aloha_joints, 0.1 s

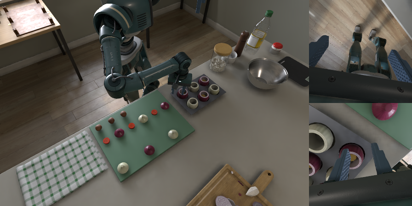R joints 62 58 -65 112 -102 96 -55, 419 -267 990, 0 0 -100, -97 -26 0, 39. L joints 126 43 -96 108 120 -99 66, 380 163 1230, 0 0 -100, 0 -100 0, 110. Torso joints 468. Base. Camera 556 -894 1748, -23 54 -81, 92 39 0
[2.192, 0.752, -1.679, 1.893, 2.102, -1.728, 1.159, 1.00, 1.090, 1.021, -1.131, 1.956, -1.787, 1.677, -0.962, 0.36, 0.468, 0.000, 0.000, 0.000]

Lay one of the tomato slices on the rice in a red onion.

[2.192, 0.752, -1.679, 1.893, 2.102, -1.729, 1.159, 1.00, 1.046, 1.195, -1.105, 2.034, -1.744, 1.627, -1.102, 0.36, 0.468, 0.000, 0.000, 0.000]
